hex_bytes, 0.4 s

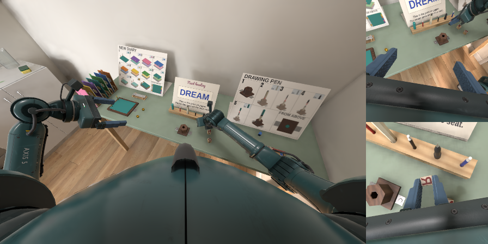R 118 591 449, -12 84 53, 97 0 23, 21. L -258 354 319, 58 63 52, 58 13 -80, 110. Base. Camera 647, 0 79 61, 100 0 0

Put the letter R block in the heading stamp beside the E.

82B8067CA800800800FFF800800800800800800000800800800
